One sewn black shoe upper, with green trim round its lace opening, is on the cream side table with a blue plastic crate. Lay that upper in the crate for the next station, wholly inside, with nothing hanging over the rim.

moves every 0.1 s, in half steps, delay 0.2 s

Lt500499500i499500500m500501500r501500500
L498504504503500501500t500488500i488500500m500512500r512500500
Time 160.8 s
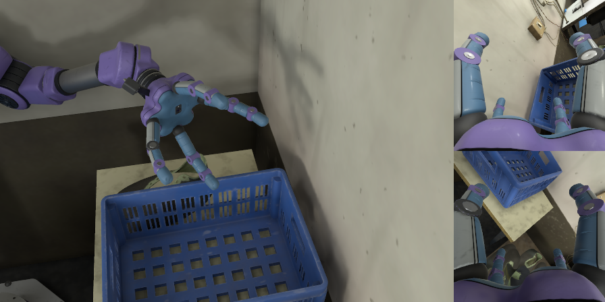C545 R429684300571552548552509415195t500390679i609500679m500609679r391500679 L493648398565513425425498434195t500610679i610500679m500390679r390500679

L496510512510500500500i488500500m500512500r512500500
L491518523518502502500t500490500i489500500m500511500r511500500
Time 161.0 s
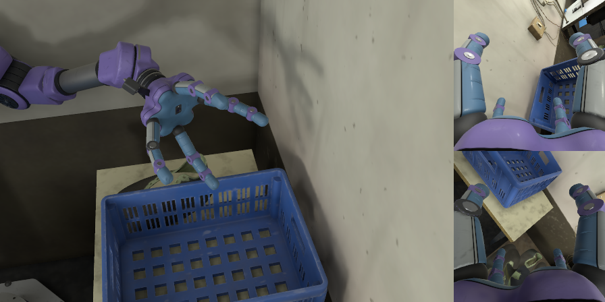C545 R429684300571552548552509415195t500390679i609500679m500609679r391500679 L493648398565513425425498434195t500608679i609500679m500392679r392500679

L489524530524504503500t500494500i489500500m500511500r511500500
L486530536529504504500t500495500i489500500m500511500r511500500
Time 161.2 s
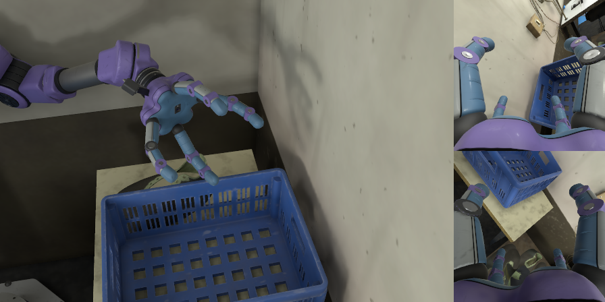C545 R429684300571552548552509415195t500390679i609500679m500609679r391500679 L493650400565517426425501434177t500598679i598500679m500402679r402500679

L485536542535504505500t500495500i489500500m500511500r511500500
L483540546538504506500t500493500i489500500m500511500r511500500
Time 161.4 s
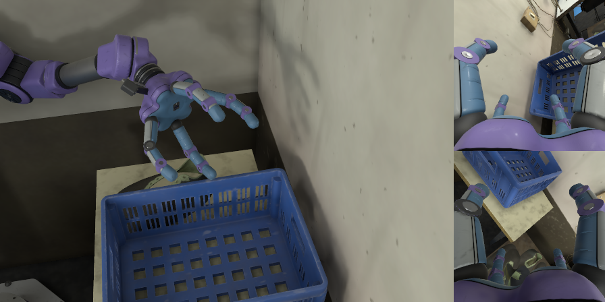C545 R429684300571552548552509415195t500390679i609500679m500609679r391500679 L491653403564524427424506435166t500594679i592500679m500408679r408500679

L483540546538504506500t500492500i489500500m500511500r511500500
L484540547538504506500t500492500i489500500m500511500r511500500
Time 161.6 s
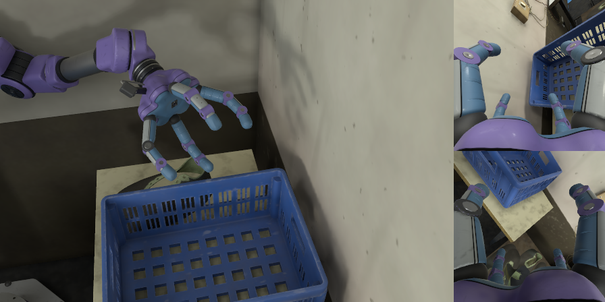C545 R429684300571552548552509415195t500390679i609500679m500609679r391500679 L490657408562534430423513438156t500591679i585500679m500415679r415500679

L484540547537504504500t500491500i489500500m500511500r511500500
L484540547536504507500t500491500i488500500m500512500r512500500
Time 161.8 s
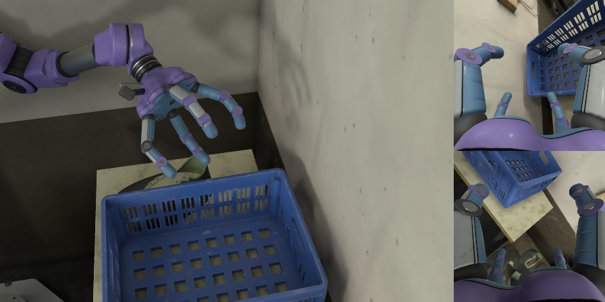C545 R429684300571552548552509415195t500390679i609500679m500609679r391500679 L488661412561542433422518440147t500587679i580500679m500420679r420500679

L482542548536504507500t500491500i488500500m500512500r512500500
L483540550538502506500t500491500i488500500m500512500r512500500
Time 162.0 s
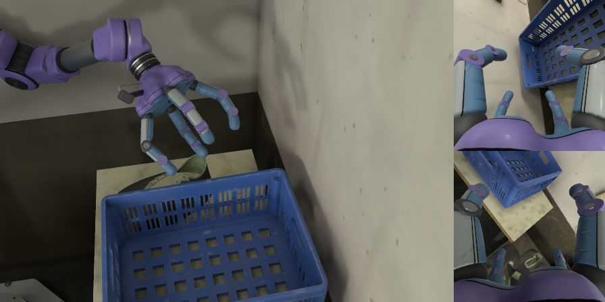C545 R429684300571552548552509415195t500390679i609500679m500609679r391500679 L486666418559554440421526445131t500580679i571500679m500429679r429500679

L483544550538502506500t500489500i488500500m500512500r512500500
L483544550538502506500t500488500i488500500m500512500r512500500
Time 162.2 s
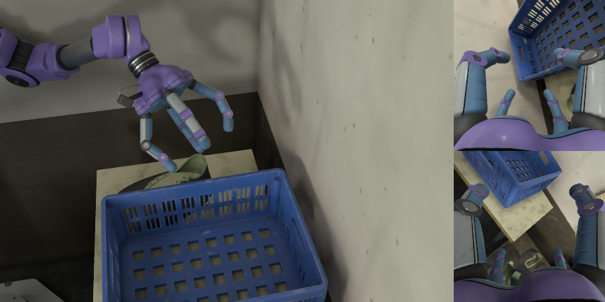C545 R429684300571552548552509415195t500390679i609500679m500609679r391500679 L484671424557562447419531450118t500574679i564500679m500436679r436500679

L483546553536504507500t500488500i487500500m500513500r513500500
L481546554536502507500t500488500i488500500m500512500r512500500
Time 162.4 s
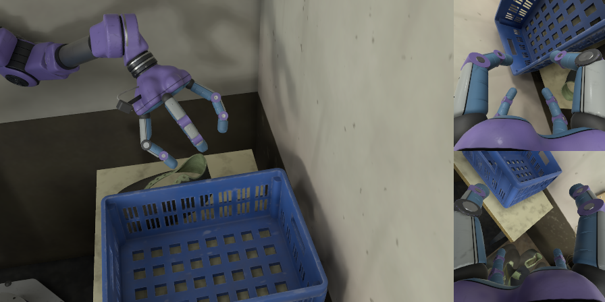C545 R429684300571552548552509415195t500390679i609500679m500609679r391500679 L482676429556570455419536455104t500567679i557500679m500443679r443500679

L484548555538502506500t500487500i494500500m500506500r506500500
L482550556538502506500t500487500i495500500m500505500r505500500
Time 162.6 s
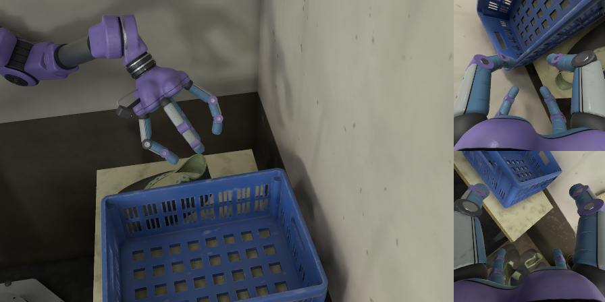C545 R429684300571552548552509415195t500390679i609500679m500609679r391500679 L480680435554576464417540461088t500559679i549500679m500451679r451500679

L483550557536502507500t500496499i493500498m500507498r507500498
L483548557536500507500t500489496i480500493m500520493r520500493
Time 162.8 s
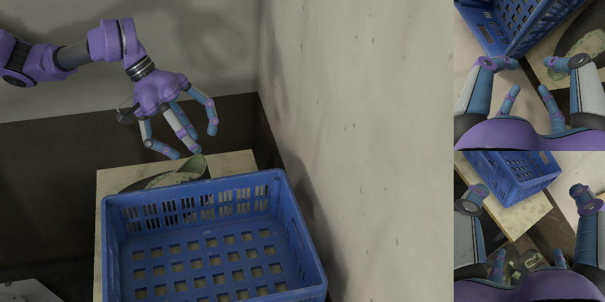C545 R429684300571552548552509415195t500390679i609500679m500609679r391500679 L478686441552581474416544467075t500550679i545500679m500456679r455500679

L482546556533500506500t500495498i494500498m500506498r506500498
L486540546528500505500t500489497i490500496m500510496r510500496
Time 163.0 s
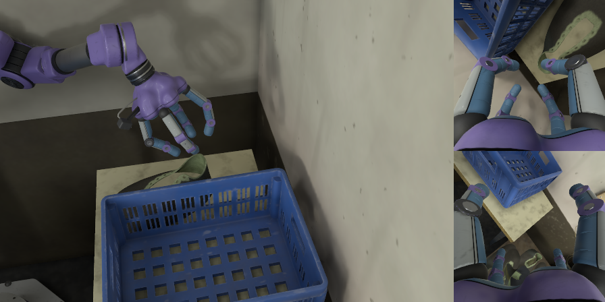C545 R429684300571552548552509415195t500390679i609500679m500609679r391500679 L476691448550585484415546474066t500546679i540500678m500460678r460500678

L490530536522500504500t500502502i511500504m500489504r489500504
L495518521514500503500
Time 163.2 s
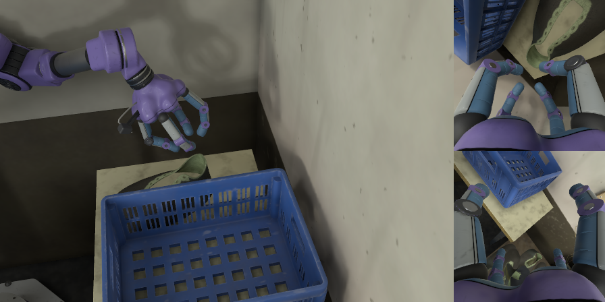C545 R429684300571552548552509415195t500390679i609500679m500609679r391500679 L474696454549587494414546479052t500540677i532500675m500468675r468500675

hold
hold
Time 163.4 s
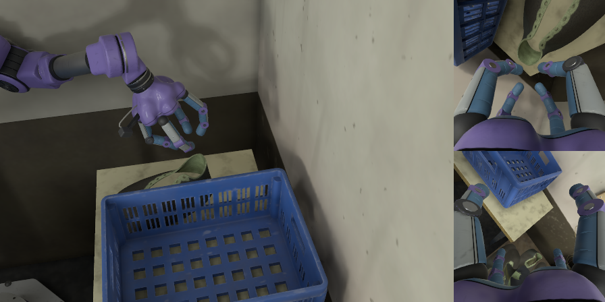C545 R429684300571552548552509415195t500390679i609500679m500609679r391500679 L473699457547588500413547483055t500539677i535500677m500465677r465500677

hold
L502518496
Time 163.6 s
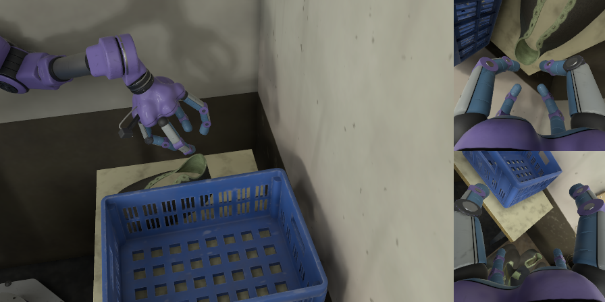C545 R429684300571552548552509415195t500390679i609500679m500609679r391500679 L473699458547588501413547483064t500542678i541500679m500459679r459500679

L505538497502502499500
L504558495
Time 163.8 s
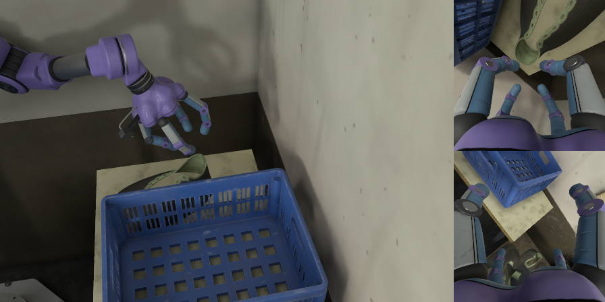C545 R429684300571552548552509415195t500390679i609500679m500609679r391500679 L473699458547588501413547483064t500542679i542500679m500458679r458500679

L504568495
L502570496
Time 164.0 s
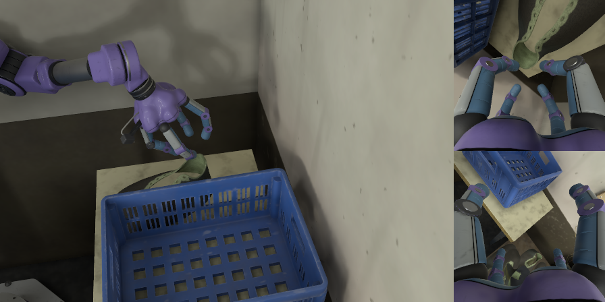C545 R429684300571552548552509415195t500390679i609500679m500609679r391500679 L474704457547588501413547484064t500542679i542500679m500458679r458500679

L502568499
L500560500
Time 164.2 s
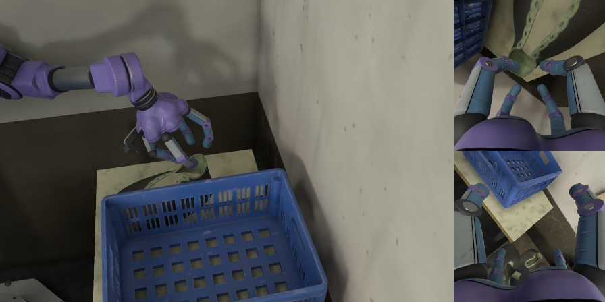C545 R429684300571552548552509415195t500390679i609500679m500609679r391500679 L474712457547588501413547484065t500542679i542500679m500458679r458500679

L500548500500500500500
L498528501
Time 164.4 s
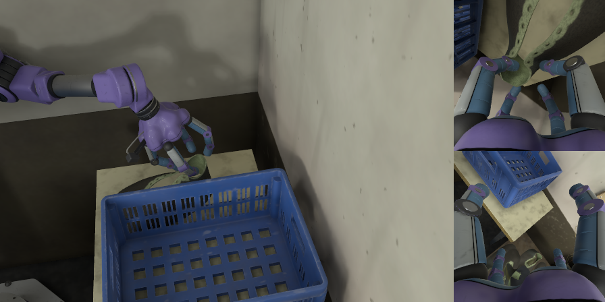C545 R429684300571552548552509415195t500390679i609500679m500609679r391500679 L475718457547588501413547484064t500542679i542500679m500458679r458500679

Li501500500
L500502500
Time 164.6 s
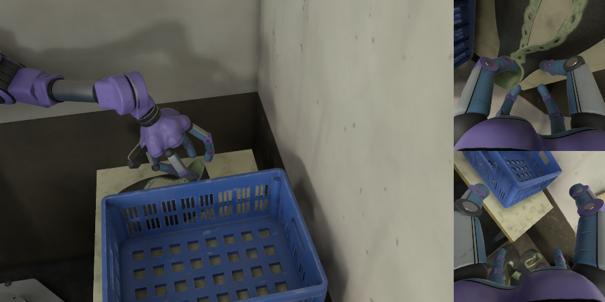C545 R429684300571552548552509415195t500390679i609500679m500609679r391500679 L475723457547588501413547484064t500542678i542500679m500458679r458500679

Lt500495501i494500500m500506500r506500500
Lt500489501i488500500m500512500r512500500
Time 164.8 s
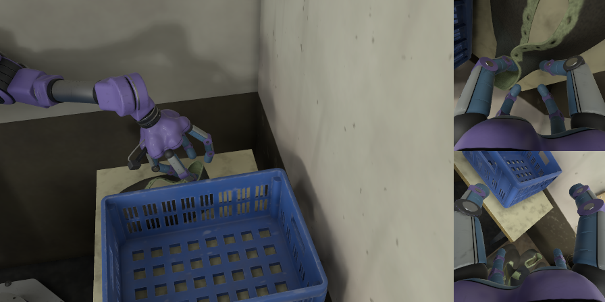C545 R429684300571552548552509415195t500390679i609500679m500609679r391500679 L474723457547588501413547484064t500542678i542500679m500458679r458500679

Lt500488500i488500500m500512500r512500500
Lt500487500i488500500m500513500r513500500
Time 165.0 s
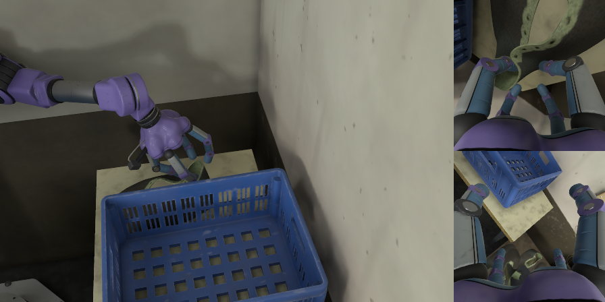C545 R429684300571552548552509415195t500390679i609500679m500609679r391500679 L474723457547588501413547484058t500539679i539500679m500461679r461500679

Lt500488500i488500500m500513500r513500500
Lt500489495i484500492m500517492r517500492
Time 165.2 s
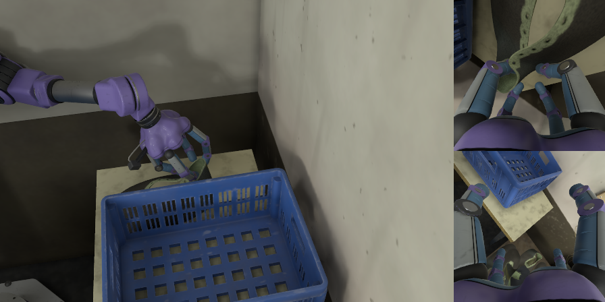C545 R429684300571552548552509415195t500390679i609500679m500609679r391500679 L474723457547588501413547484042t500530679i531500679m500469679r469500679

Lt500478487i468501480m500532480r532500480
Lt500475485i465501477m500534477r534500477
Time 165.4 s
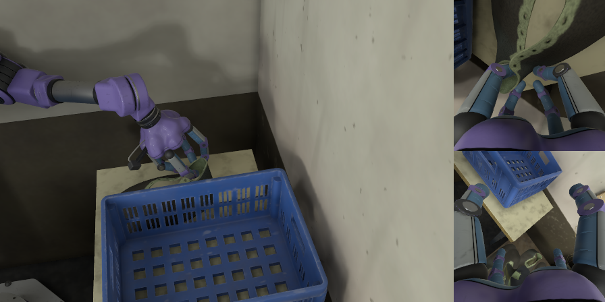C545 R429684300571552548552509415195t500390679i609500679m500609679r391500679 L474723457547588501413547484026t500522679i524499679m500477679r477500679

Lt500480488r524500484
Lt500481488i471499480m503527481r522499484
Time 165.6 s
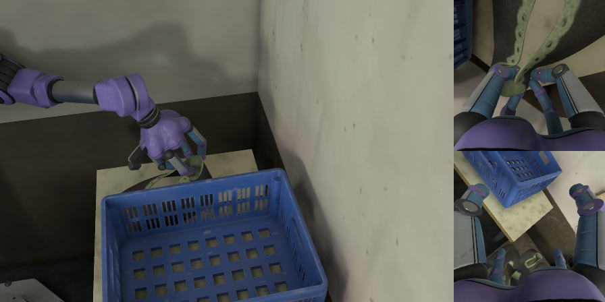C545 R429684300571552548552509415195t500390679i609500679m500609679r391500679 L474723457547588501413547484007t500515674i513501673m498488672r493501670

Lt500481487i470499479m503528479r523499483
Li470499478m503528478r523499482
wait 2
L500482500
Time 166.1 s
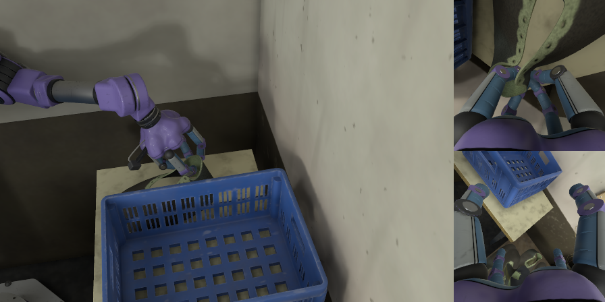C545 R429684300571552548552509415195t500390679i609500679m500609679r391500679 L474723457547588501413547484005t500513674i513501673m497489673r493501671

L500460500502502499500
L501434502
L501416502500500500500
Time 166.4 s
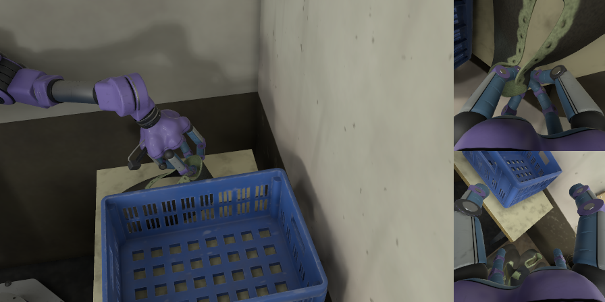C545 R429684300571552548552509415195t500390679i609500679m500609679r391500679 L474722457547588501413547484005t500513675i513501673m497489673r493501671

L502400499
L502390496
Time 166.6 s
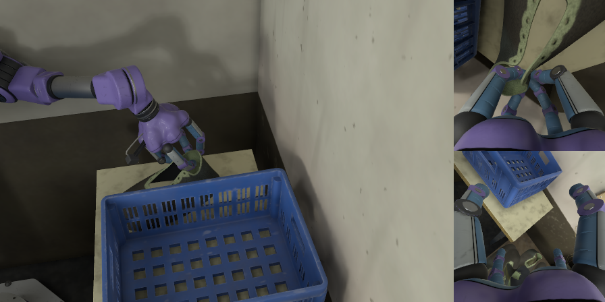C545 R429684300571552548552509415195t500390679i609500679m500609679r391500679 L474716457548588501413548485005t500513675i513501673m497489673r493501671

L503388493
L504388492501502502500
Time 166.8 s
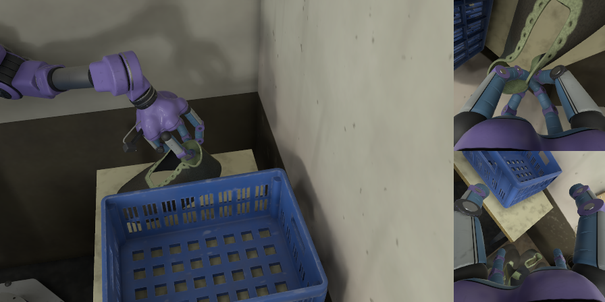C545 R429684300571552548552509415195t500390679i609500679m500609679r391500679 L474709457548588501413548485005t500513675i513501673m497489673r493501671

L507388488501504502500
L507388485498504501500
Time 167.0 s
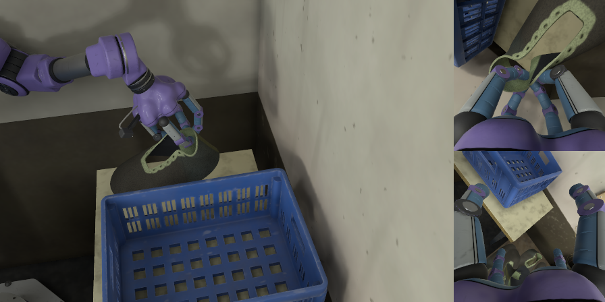C545 R429684300571552548552509415195t500390679i609500679m500609679r391500679 L475694456548588501413548485005t500513675i513501673m497489673r493501671

L510388483498504501500
L511390480501506502500
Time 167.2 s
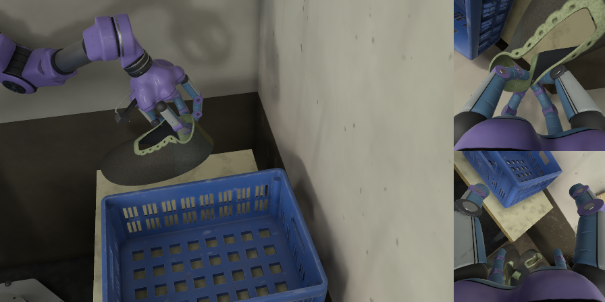C545 R429684300571552548552509415195t500390679i609500679m500609679r391500679 L475683455548588501413548487005t500513675i513501673m497489673r493501671

L513396477501506502500
L512406475500506500500
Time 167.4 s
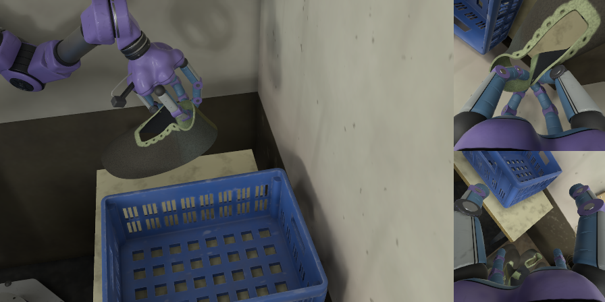C545 R429684300571552548552509415195t500390679i609500679m500609679r391500679 L476671454548588499413548488005t500513675i513501673m497489673r493502671

L509426482500506500500
L507450485
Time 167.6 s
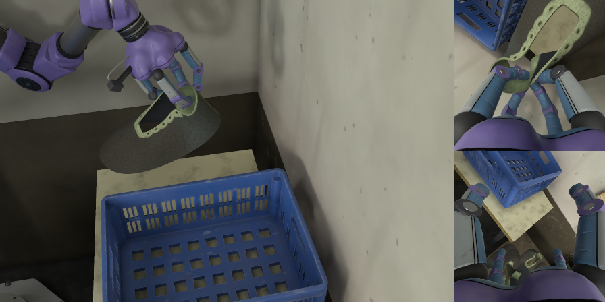C545 R429684300571552548552509415195t500390679i609500679m500609679r391500679 L477660451548588499413548490005t500513675i513501673m497489673r493502671

L504474492
hold
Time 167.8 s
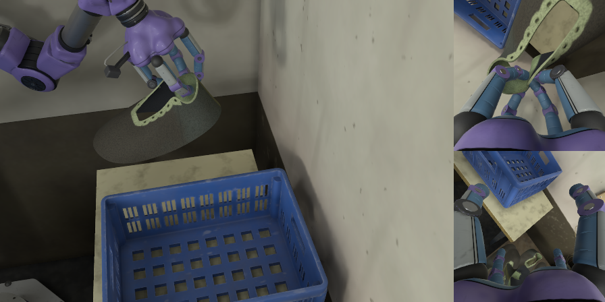C545 R429684300571552548552509415195t500390679i609500679m500609679r391500679 L478652449548588497413548492005t500513675i513501673m497489673r493502671

hold
hold
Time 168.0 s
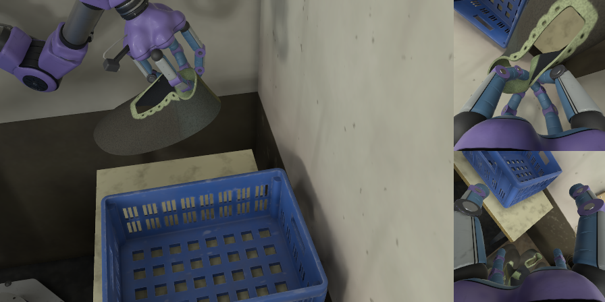C545 R429684300571552548552509415195t500390679i609500679m500609679r391500679 L479649448548588497412548492005t500513675i513501673m497489673r493502671

hold
hold
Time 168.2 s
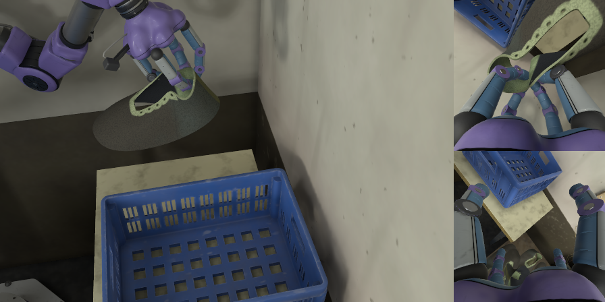C545 R429684300571552548552509415195t500390679i609500679m500609679r391500679 L478649448548588497412548492005t500513675i513501673m497489673r493502671

hold
hold
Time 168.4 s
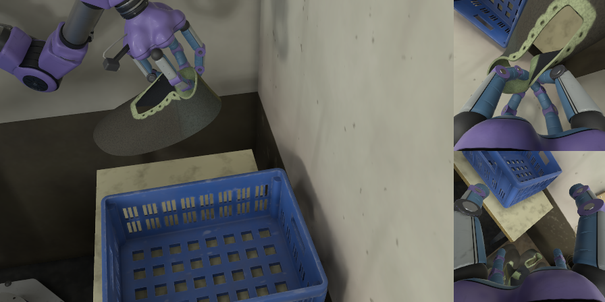C545 R429684300571552548552509415195t500390679i609500679m500609679r391500679 L478649448548588497412548492005t500513675i513501673m497489673r493502671

hold
hold
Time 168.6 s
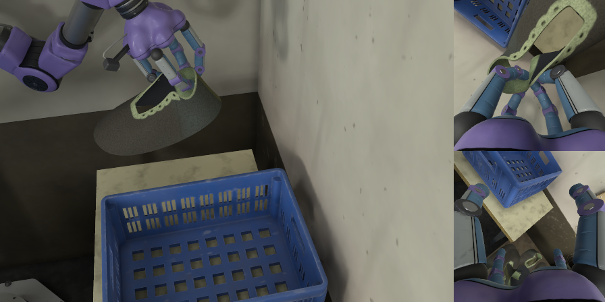C545 R429684300571552548552509415195t500390679i609500679m500609679r391500679 L478649448548588497412548492005t500513675i513501673m497489673r493502671

hold
hold
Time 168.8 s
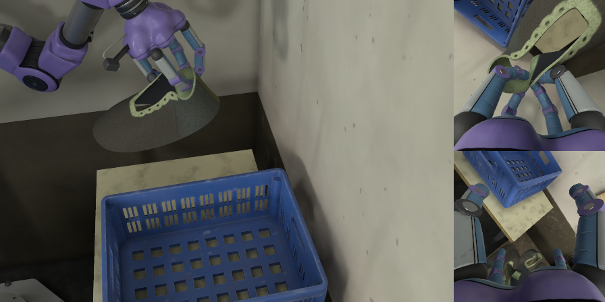C545 R429684300571552548552509415195t500390679i609500679m500609679r391500679 L478649448548588497412548492005t500513675i513501673m497489673r493502671

hold
hold
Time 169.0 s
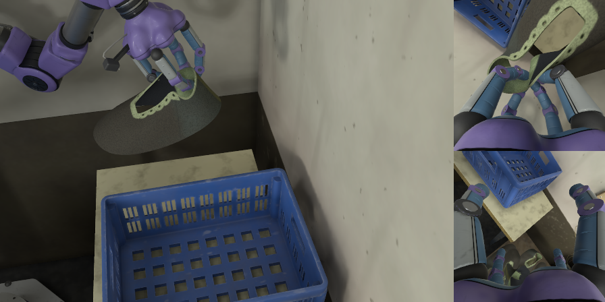C545 R429684300571552548552509415195t500390679i609500679m500609679r391500679 L478649448548588497412548492005t500513675i513501673m497489673r493502671

hold
hold
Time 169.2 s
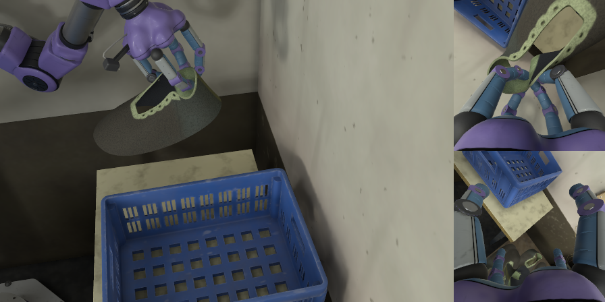C545 R429684300571552548552509415195t500390679i609500679m500609679r391500679 L478649448548588497412548492005t500513675i513501673m497489673r493502671

hold
hold
